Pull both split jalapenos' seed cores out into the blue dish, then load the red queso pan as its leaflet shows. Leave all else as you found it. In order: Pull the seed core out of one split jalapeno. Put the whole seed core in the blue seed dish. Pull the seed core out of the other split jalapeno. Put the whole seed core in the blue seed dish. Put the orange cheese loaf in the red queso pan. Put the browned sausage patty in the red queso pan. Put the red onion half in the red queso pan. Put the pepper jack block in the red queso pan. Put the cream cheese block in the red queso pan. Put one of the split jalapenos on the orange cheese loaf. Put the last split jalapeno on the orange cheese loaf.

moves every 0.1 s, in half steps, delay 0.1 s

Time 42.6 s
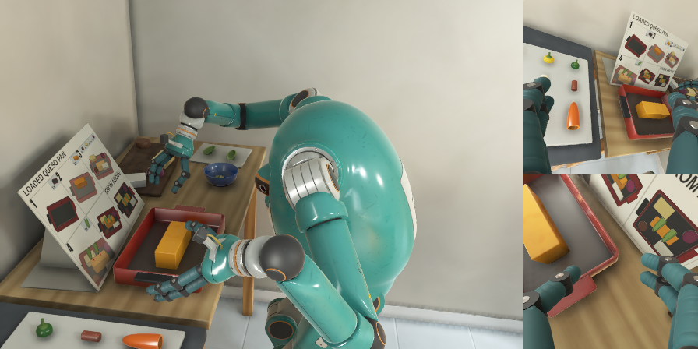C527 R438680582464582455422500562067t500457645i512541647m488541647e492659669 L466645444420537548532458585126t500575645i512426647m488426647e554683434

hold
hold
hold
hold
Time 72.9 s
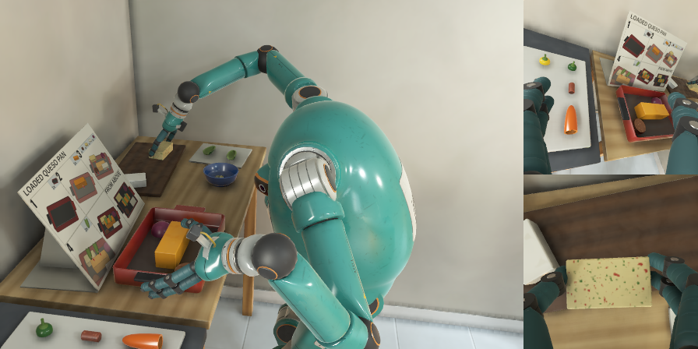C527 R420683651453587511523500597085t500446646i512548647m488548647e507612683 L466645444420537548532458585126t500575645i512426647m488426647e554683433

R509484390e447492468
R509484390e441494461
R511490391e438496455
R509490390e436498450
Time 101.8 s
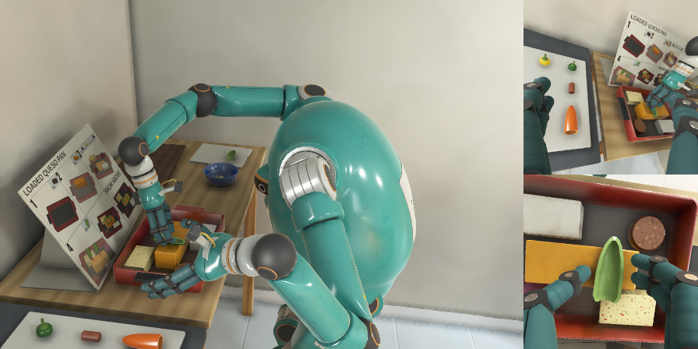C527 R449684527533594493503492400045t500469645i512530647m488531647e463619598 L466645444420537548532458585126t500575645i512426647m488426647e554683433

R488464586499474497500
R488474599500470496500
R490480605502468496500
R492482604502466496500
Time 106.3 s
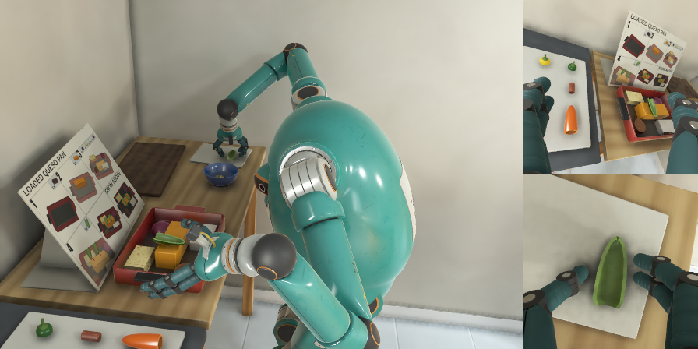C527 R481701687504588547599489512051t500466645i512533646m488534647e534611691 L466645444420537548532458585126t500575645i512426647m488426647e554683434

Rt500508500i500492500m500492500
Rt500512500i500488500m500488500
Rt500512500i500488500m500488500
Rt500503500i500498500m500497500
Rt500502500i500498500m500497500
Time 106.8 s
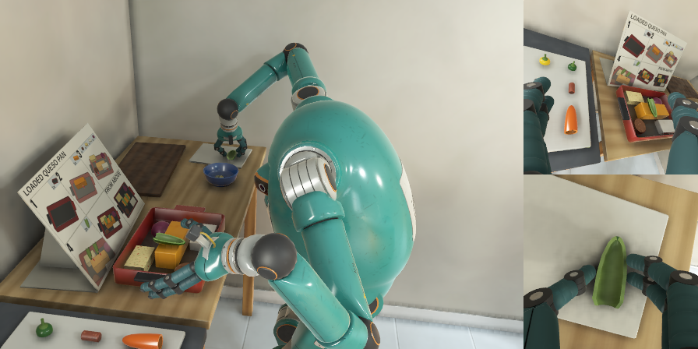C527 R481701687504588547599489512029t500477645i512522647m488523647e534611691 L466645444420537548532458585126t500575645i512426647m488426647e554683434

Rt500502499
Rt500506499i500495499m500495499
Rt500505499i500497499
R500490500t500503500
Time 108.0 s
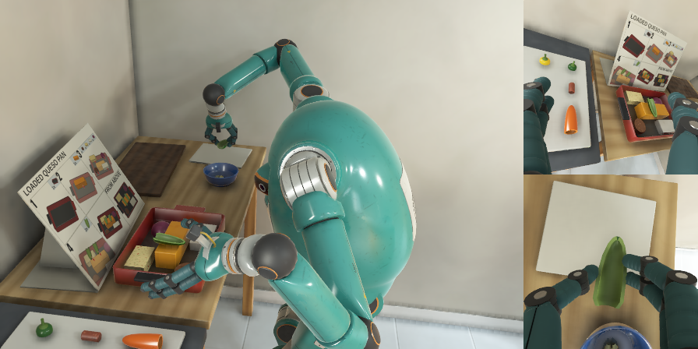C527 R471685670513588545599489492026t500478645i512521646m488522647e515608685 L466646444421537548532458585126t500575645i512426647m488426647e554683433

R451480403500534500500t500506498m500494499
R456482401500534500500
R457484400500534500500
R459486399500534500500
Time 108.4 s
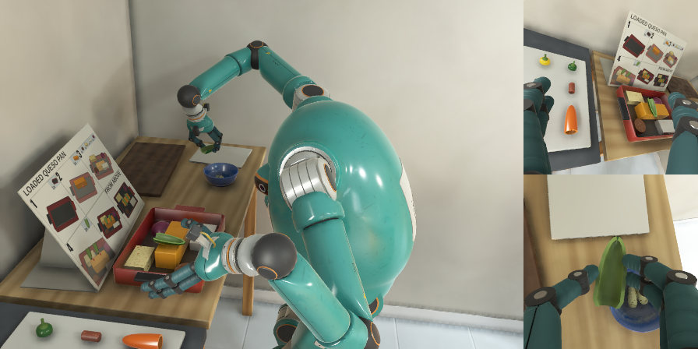C527 R461680648524588541594489468026t500479645i512521646m488522647e494609674 L466645444420537548532458585126t500575645i512426647m488426647e554683433

R462488398498534499500e426500433
R468490396497534501500e434498431
R470490395499534502500
R473492394500536500500
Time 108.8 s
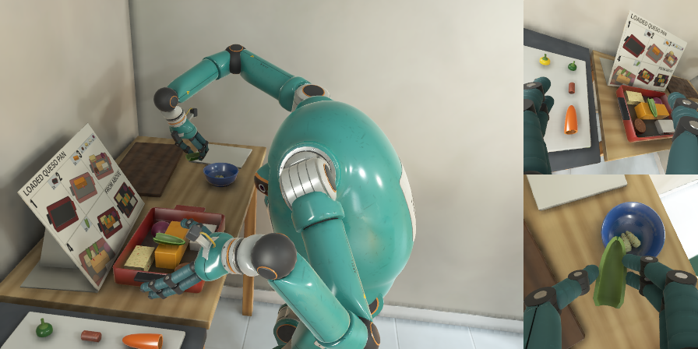C527 R453678626533588533583489445026t500479645i512521646m488522647e480609659 L466645444420537548532459585126t500575645i512426647m488426647e554683434

R477496394500536500500
R483496393499534502500
R485498392499534502500
R488500391499536502500
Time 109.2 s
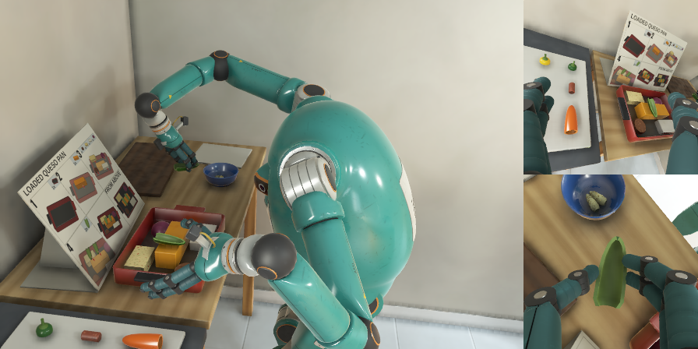C527 R448677602541588523566489426026t500479645i512521646m488522647e470611644 L466645444420537548532458585126t500575645i512426647m488426647e554683434

R492502393498536499500
R496504393498534499500
R499506392499534502500
R503506392499534502500
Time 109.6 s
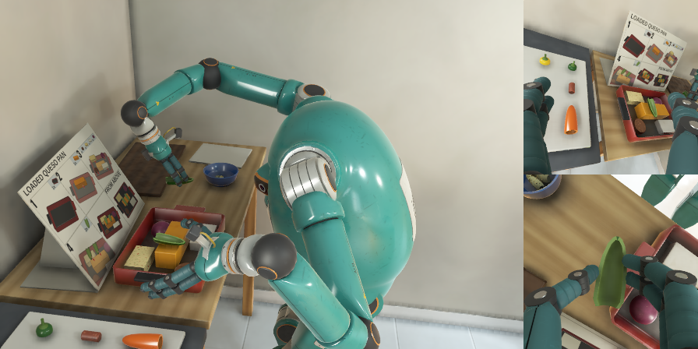C527 R447677579546588512544489411026t500479645i512521646m488522647e464614628 L466645444420537548532458585126t500575645i512426647m488426647e554683434

R508508392499536502500
R510512395498534499500
R514512402498532499500
R513510417499526502500
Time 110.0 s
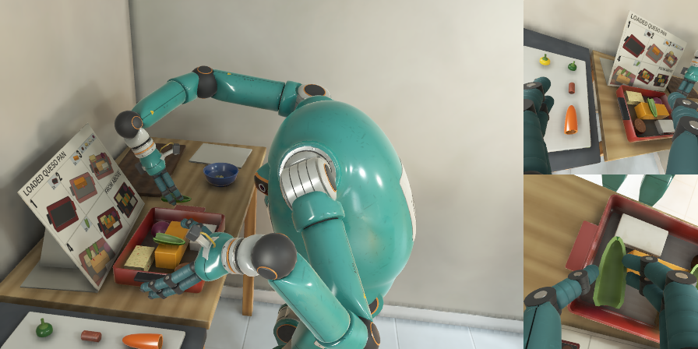C527 R449679555547588500520489403026t500479645i512521646m488522647e462617615 L466645444420537548532458585126t500575645i512426647m488426647e554683434

R510508440499518502500
R506504465500512500500
hold
hold
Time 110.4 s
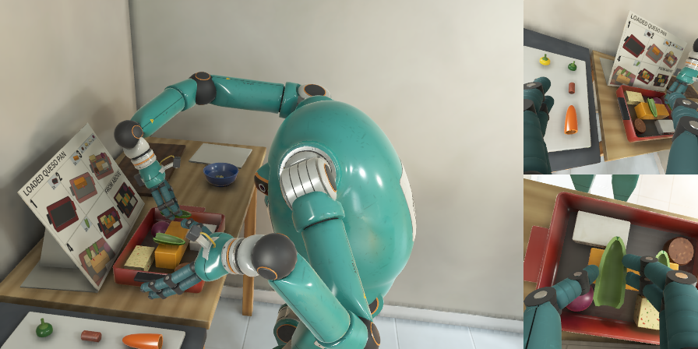C527 R451681544547588495508490401026t500479645i512521646m488522647e462617610 L466645444420537548532458585126t500575645i512426647m488426647e554683434

R499500502497500501500
hold
hold
R503516499
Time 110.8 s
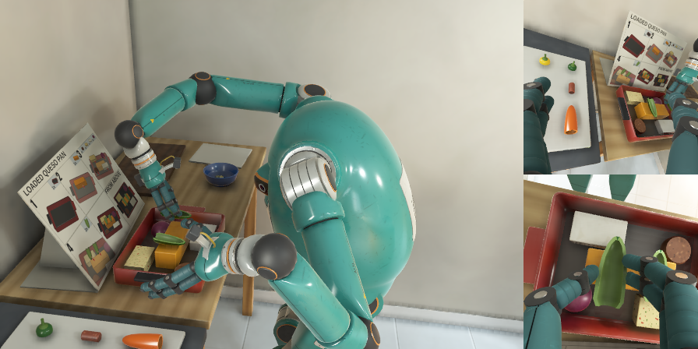C527 R451681544546588493508489401026t500479645i512521646m488522647e462617610 L466645444420537548532458585126t500575645i512426647m488426647e554683434

R504532497
R503536499
R500532500
R500524500
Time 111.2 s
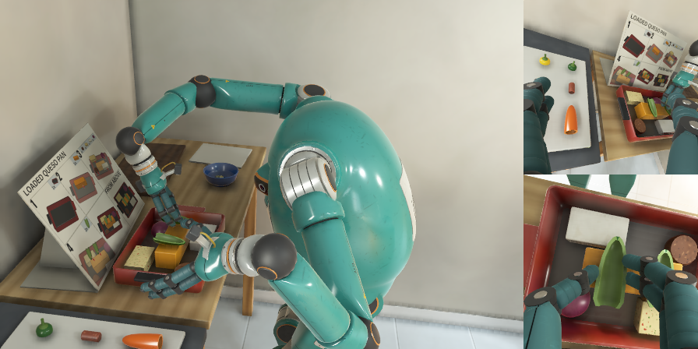C527 R451687544546588494508489401026t500479645i512521646m488522647e462621610 L466645444420537548532458585126t500575645i512426647m488426647e554683434

R500516500
R500508500
hold
hold
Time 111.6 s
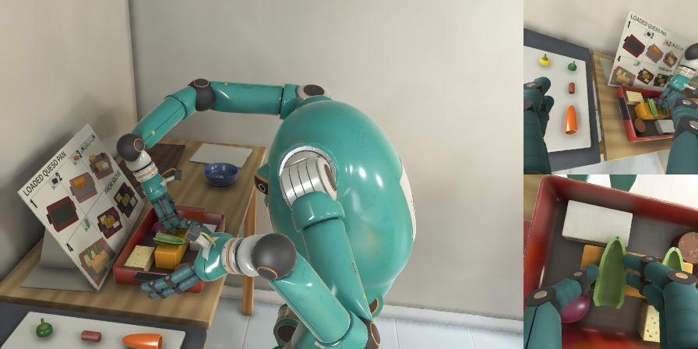C527 R451690544546588493508489401026t500479645i512521646m488522647e462622610 L466645444420537548532458585126t500575645i512426647m488426647e554683434

Rt500503499i500497499m500495498
Rt500501500i500499500m500498500
Rt500499500i500501500m500501500
Rt500498500i500503500m500502500
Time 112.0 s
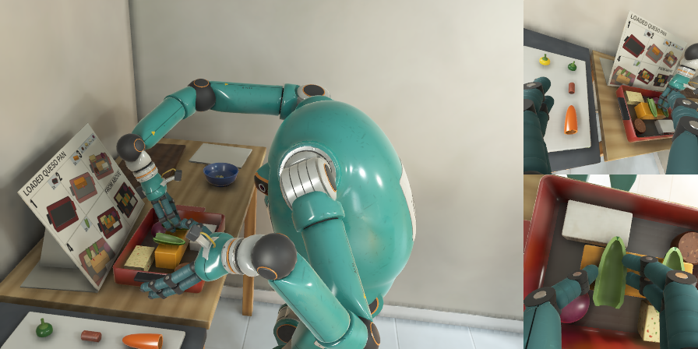C527 R451690544546588493508489401027t500478645i512521646m488523647e462622610 L466645444420537548532458585126t500575645i512426647m488426647e554683434

Rt500497500i500504500m500503500
Rt500496500i500505500m500504500
Rt500493500i500507500m500507500
Rt500494500i500506500
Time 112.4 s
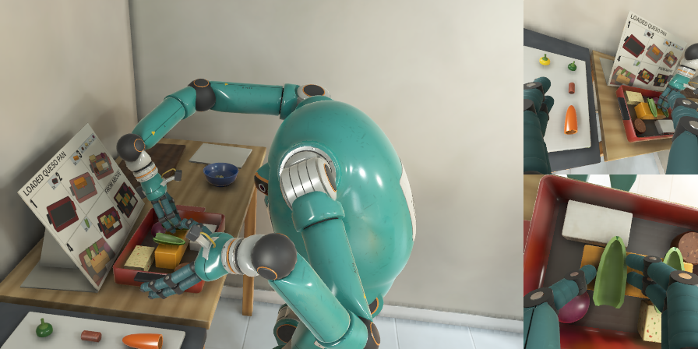C527 R451690544546588493508489401037t500473645i512526646m488527647e462622610 L466645444420537548532458585126t500575645i512426647m488426647e554683434

hold
Rt500498500
R500498500
R500482500
R500466500
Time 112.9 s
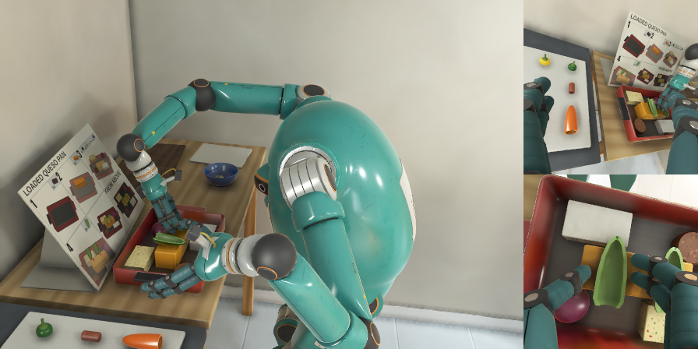C527 R451689544546588494508489401045t500469645i512530646m488531647e462621610 L466645444420537548532458585126t500575645i512426647m488426647e554683434

R500460500
R500464500
R500478500
R500492500
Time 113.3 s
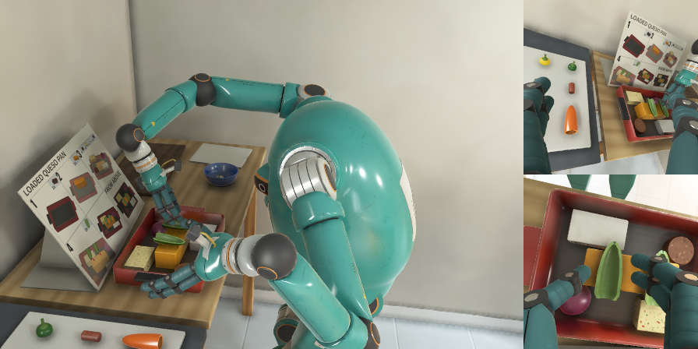C527 R451681544546588493508488401045t500469645i512530646m488531647e462617610 L466645444420537548532458585126t500575645i512426647m488426647e554683434

hold
hold
R508488506t500496500i500504500m500503499
R520476514t500487500i500513500m500512499
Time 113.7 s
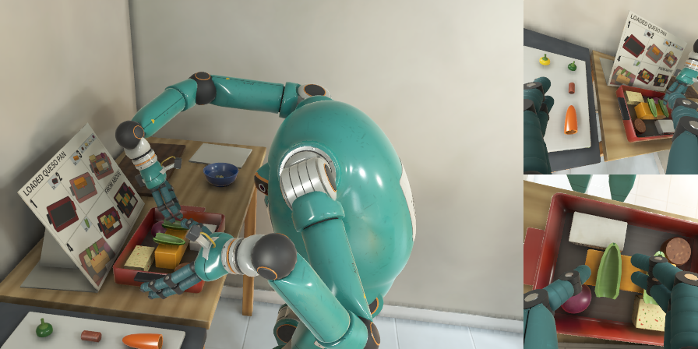C527 R452680544546588494508489401046t500468645i512531646m488531647e462617611 L466645444420537548532458585126t500575645i512426647m488426647e554683434

R533460523t500483500i500517500m500517500e506462537
R545450532i500514500
R554444539
R560446542t500497500
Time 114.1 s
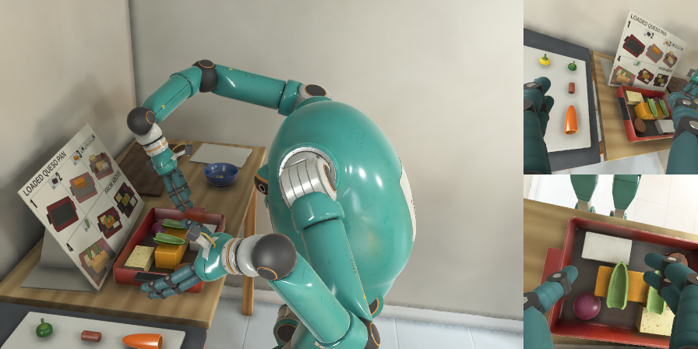C527 R461670551546589493508488401078t500452646i512547647m488547647e464608622 L466645444420537548532458585126t500575645i512426647m488426647e554683433

R558454541
R554464539501500498500
R542474528
R527484518
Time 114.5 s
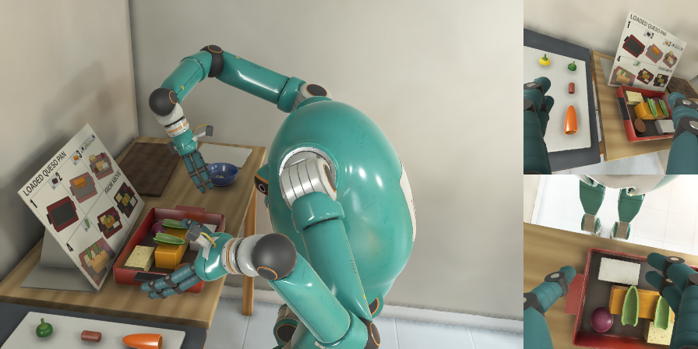C527 R472662558546589493508488401080t500451646i512548646m488548647e469601632 L466645445420537548532458585126t500575645i512426647m488426647e554683433

R513492509
hold
hold
hold
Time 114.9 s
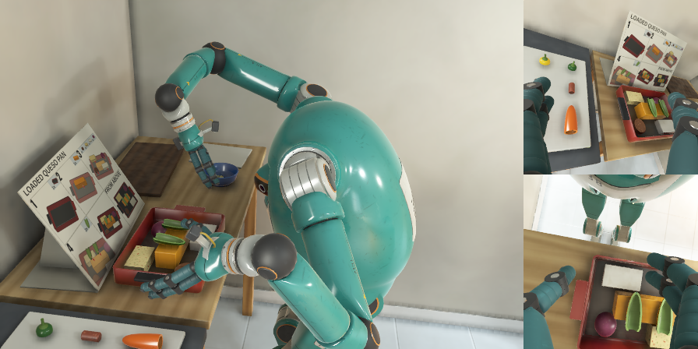C527 R474661560546588493508489401080t500451646i512548646m488548647e469601634 L466645444420537548532458585126t500575645i512426647m488426647e554683433

hold
hold
hold
hold
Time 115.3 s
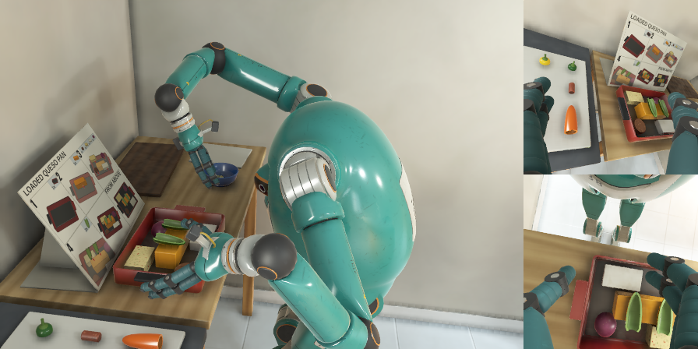C527 R474661560546588494508489401080t500451646i512548646m488548647e469601634 L466645444420537548532458585126t500575645i512426647m488426647e554683433

hold
hold
hold
hold
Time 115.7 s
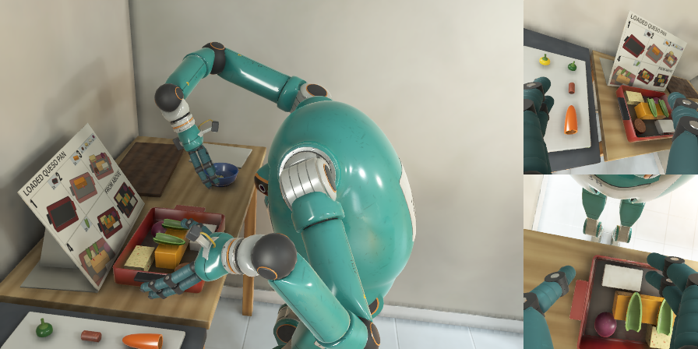C527 R474661560546588494508489401080t500451646i512548646m488548647e469601634 L466645444420537548532458585126t500575645i512426647m488426647e554683433

done
